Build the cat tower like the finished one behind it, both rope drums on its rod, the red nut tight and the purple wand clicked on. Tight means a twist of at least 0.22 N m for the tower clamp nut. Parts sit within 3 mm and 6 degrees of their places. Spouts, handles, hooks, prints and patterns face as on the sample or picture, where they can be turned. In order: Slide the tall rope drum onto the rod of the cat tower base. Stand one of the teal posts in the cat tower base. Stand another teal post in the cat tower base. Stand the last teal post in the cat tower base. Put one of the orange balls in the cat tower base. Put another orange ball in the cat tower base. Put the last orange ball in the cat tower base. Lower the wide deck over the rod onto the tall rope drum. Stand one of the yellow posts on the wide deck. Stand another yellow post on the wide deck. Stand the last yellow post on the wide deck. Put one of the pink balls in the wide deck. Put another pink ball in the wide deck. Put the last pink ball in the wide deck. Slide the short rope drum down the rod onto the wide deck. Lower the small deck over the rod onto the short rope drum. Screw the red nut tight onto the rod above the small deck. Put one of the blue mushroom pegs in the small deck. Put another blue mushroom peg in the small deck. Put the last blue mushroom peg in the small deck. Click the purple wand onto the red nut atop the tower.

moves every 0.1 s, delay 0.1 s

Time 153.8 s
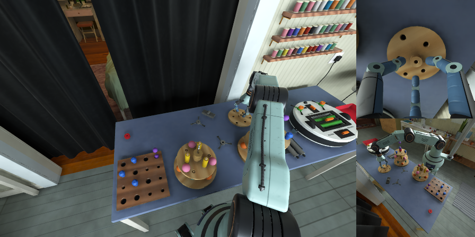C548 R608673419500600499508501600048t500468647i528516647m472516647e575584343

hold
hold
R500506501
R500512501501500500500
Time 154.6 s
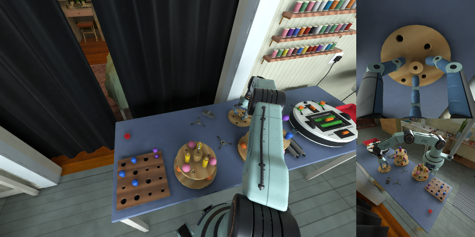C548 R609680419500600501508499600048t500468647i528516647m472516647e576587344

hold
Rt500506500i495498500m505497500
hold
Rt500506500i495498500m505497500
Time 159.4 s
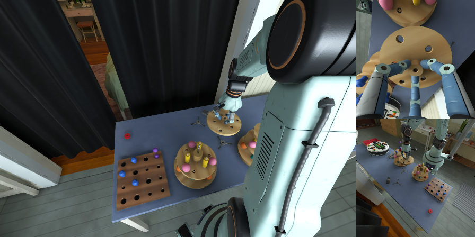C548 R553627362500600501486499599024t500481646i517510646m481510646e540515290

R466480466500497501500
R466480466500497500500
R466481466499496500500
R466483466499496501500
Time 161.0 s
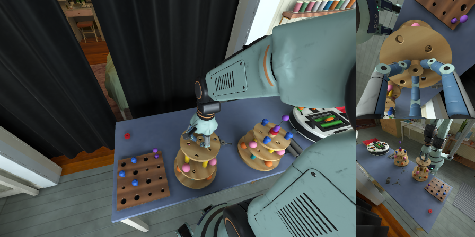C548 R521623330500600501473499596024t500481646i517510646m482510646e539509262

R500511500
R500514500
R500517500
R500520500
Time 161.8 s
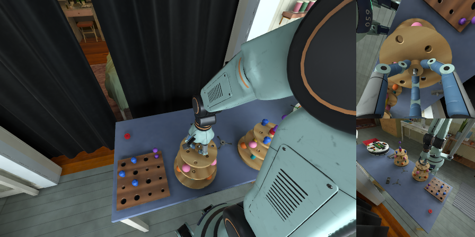C548 R521637330500600501471500596024t500481646i517510646m482510646e536511272

R500508499
R500505500
hold
hold
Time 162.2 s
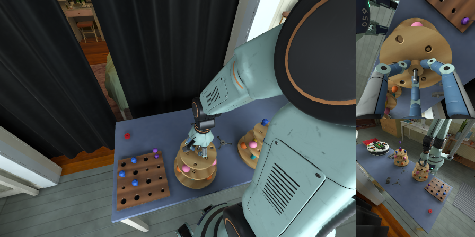C548 R521640330500600501471499596024t500481646i517510646m482510646e535511275

Rt500511495i487493493m515491492
Rt500499500i499500500m501500500
Rt500498500i502501500m498501500
Rt500496500i503502500m497502500
Rt500490500i509505500m492505500
Rt500489500i509505500m492505500
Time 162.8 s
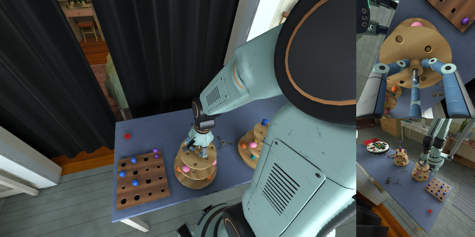C548 R521640330500600501471499596030t500477646i520512646m479512647e535511275

Rt500493500i506503500m495503500
Rt500498500
R500494500
R500483500500499500500
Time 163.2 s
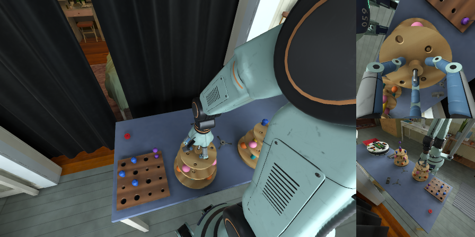C548 R521640330500600501471499596046t500469647i527516646m473516647e535511275

R495473503500496500500
R485467507500492500500
R473476513500490500500t500499500i501501500m499501500
R462498518500490500500
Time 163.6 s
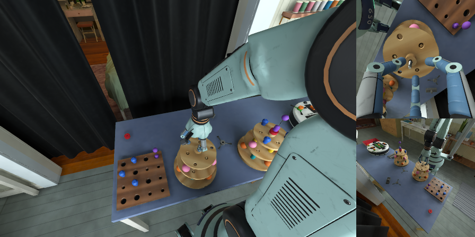C548 R516628333500600501463499593046t500469647i527516646m473516647e537510269

R456514522499490500500
R454519523500490501500
R454520522500490501500
R455519521500489501500
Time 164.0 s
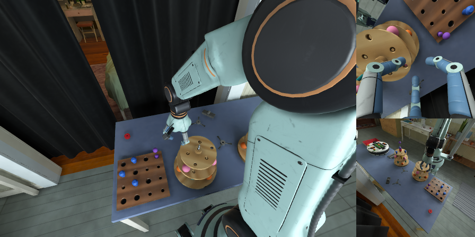C548 R497633341500600500449500586048t500468647i528516646m472516647e530513281

R454520522500489501500
R455520522501490501500
R455519522501490501500
R455519522500489501500
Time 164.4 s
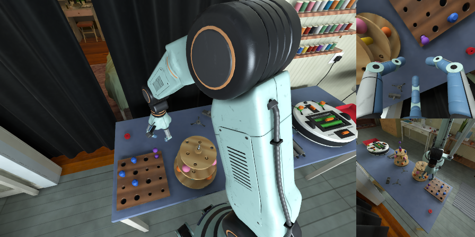C548 R477642351500600500436500577048t500468647i528516646m472517647e518521296

R455520522500490501500
R455520522501490501500
R454519522501489501500
R454519522500489501500
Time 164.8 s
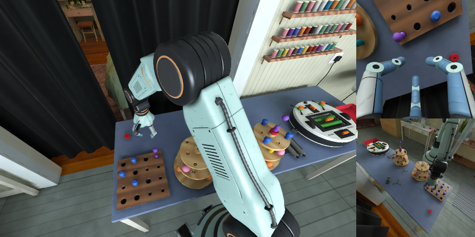C548 R457650361500600500424500566048t500468647i528516646m472517647e504534307

R455520523500490501500
R455520523501490501500
R456520522501490501500
R456521521501490501500
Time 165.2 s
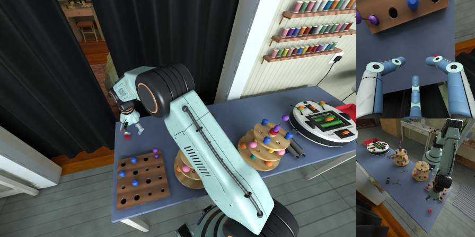C548 R438658371500600500415500553048t500468647i528516646m472517647e492551315

R460526520501490501500
R466535517500489501500
R477537512500491501500
R488533507501493501500
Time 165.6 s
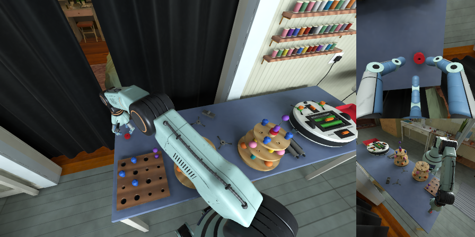C548 R422671378500600499408500539048t500468647i528516646m472517647e481575321

R496521503501496501500
R500508501
hold
R500500500
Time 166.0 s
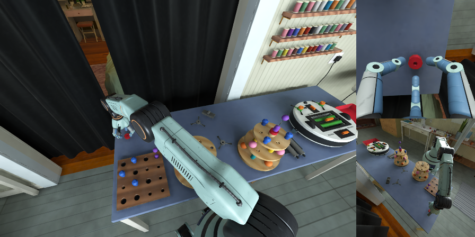C548 R420678380499600500406499534048t500468647i528516646m472517647e478586322

hold
R500504500
R501510500500500499500
R501513500
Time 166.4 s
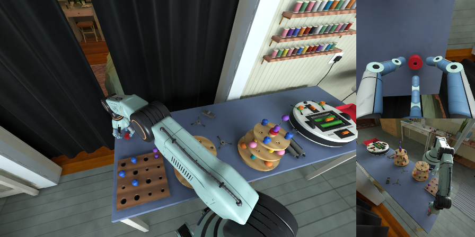C548 R420679380499600500406499534048t500468647i528516646m472517647e478586322

R500513500
R500510500
hold
hold
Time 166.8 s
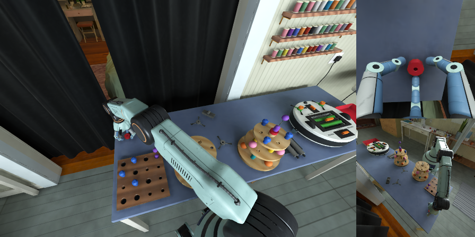C548 R420684380500600500406500534048t500468647i528516646m472516647e478590323

Rt500505500i496497500m504497500
hold
Rt500505500m505497500
Rt500505500i496498500m505497500
Rt500505500i496498500m505497500
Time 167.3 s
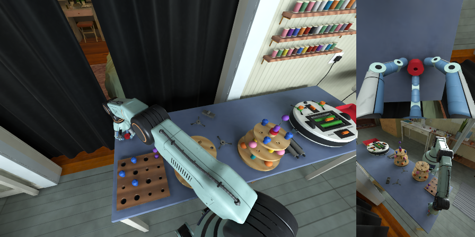C548 R420684380500600500406500534040t500473647i524514646m475514647e478590323

Rt500505500i496498500m505497500
Rt500505500i496498500m505497500
Rt500501499i499499499m502499499
Rt500507497i492495496m509495496
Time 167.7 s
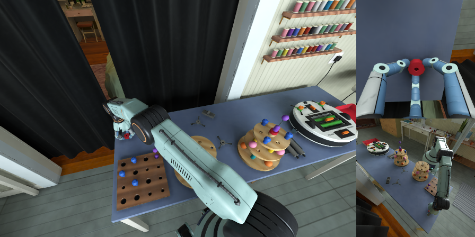C548 R420684380500600500406500534031t500478647i521513647m479512647e478590323

Rt500512494i484490492m517490491
Rt500516492i480488489m521488488
Rt500515493i480489490m520489489
hold
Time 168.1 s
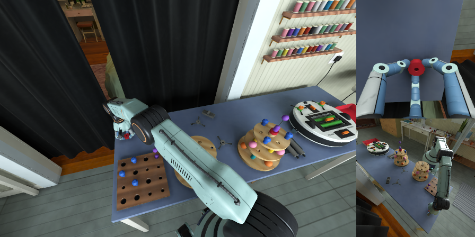C548 R420684380500600500406500534028t500479646i520511646m481511646e478590323

Rm519490490
hold
R500499500
R502492500
R507484499
R518476499
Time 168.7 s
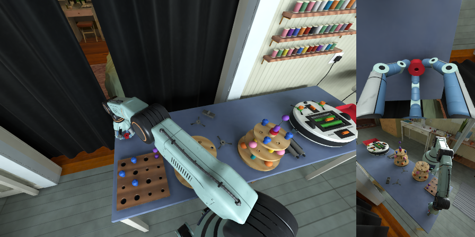C548 R421682380500600500406500534028t500479646i520512646m481511646e478589323

R528472499
R533471498
R535470498
R534470498
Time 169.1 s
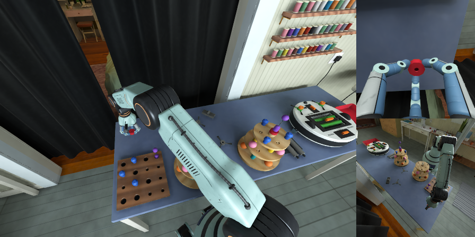C548 R433670379499600501406499534028t500479646i520512646m481511646e484570322

R532473498
R525479499
R517485499
R509493499
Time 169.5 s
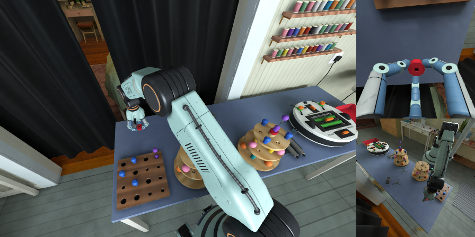C548 R445659378499600501406499534028t500479646i520512646m481511646e493555320

R503497500
R500500500
hold
hold
hold
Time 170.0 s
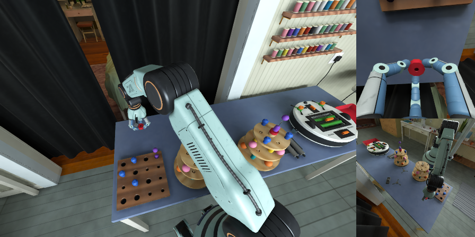C548 R447658378500600500406500534028t500479646i520512646m481511646e495552319

B496501500
B484505500
B469510500
Rm520491490 B458513500
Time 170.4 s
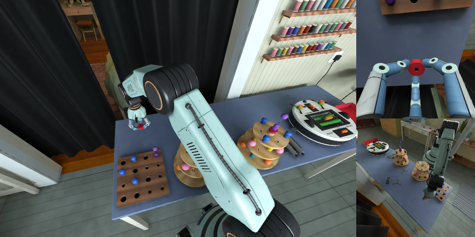C548 R447659377500600500406500534028t500479646i520512646m481511646e494553319

B454514500
B459512499
B471508499
B487503500
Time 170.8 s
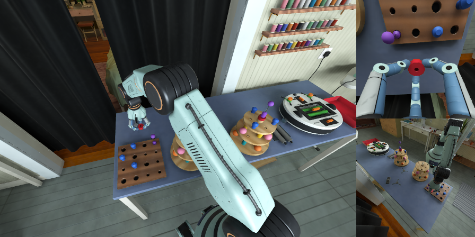C548 R446658379500600501406499534028t500479646i520512646m481511646e494553322

hold
hold
hold
hold
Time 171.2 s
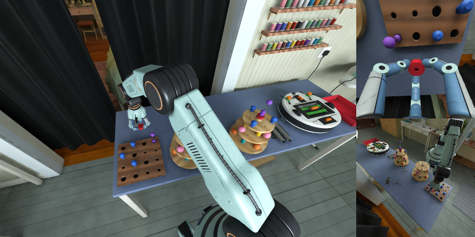C548 R447658378500600500406500534028t500479646i520512646m481511646e495553318

hold
hold
hold
R501488500500497500500
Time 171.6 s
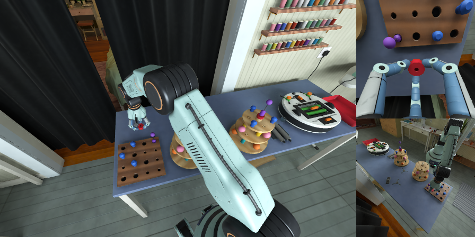C548 R447658378500600500406500534028t500479646i520512646m481511646e494553319

R503474499500493500500
R515466495500490500500
R529466490500487500500
R541472487500486500500
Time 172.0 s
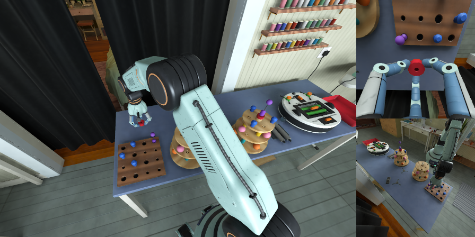C548 R451647376500600501403499523028t500479646i520512646m481511646e498546316

R548480485500486500500
R550484484500486500500
R550485484499486500500
R551485484499486499500
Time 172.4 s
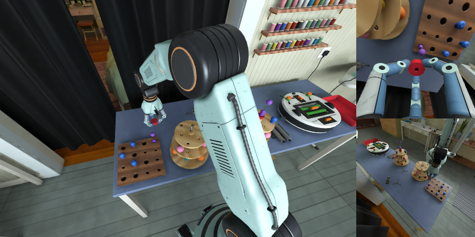C548 R472638370499600501400499501028t500479646i520512646m481511646e511531308

R551486484500486499500
R551486484500485499500i480489489
R550485484499486499500
R550485485499486500500
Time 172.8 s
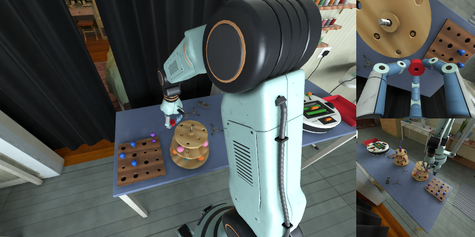C548 R494632362498600501402499479028t500479646i520512646m481511646e523521298

R548486485500487500500
R539489488500489499500
R527492492499492499500
R514496496499496499500
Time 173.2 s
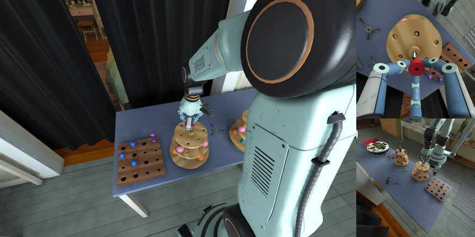C548 R513626357498600501408498462028t500479646i520512646m481511646e531515287

hold
hold
hold
hold
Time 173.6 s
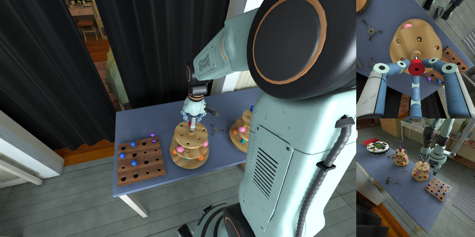C548 R515626356499600500408499460028t500479646i520512646m481511646e533514285

hold
R500500501
hold
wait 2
R500505500
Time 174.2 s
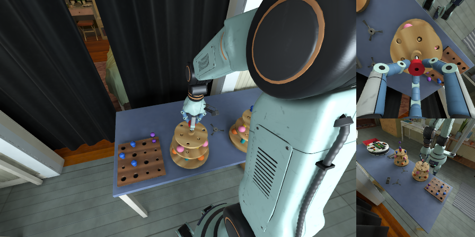C548 R515626356499600500408499460028t500479646i520512646m481511646e532514286

R500510500
R500512500
R500511500
R500510500
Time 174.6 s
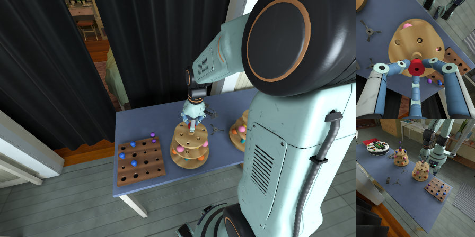C548 R515630356499600500408499460028t500479646i520512646m481511646e532515288

R500510500
R500510500
R500510500
R500506500
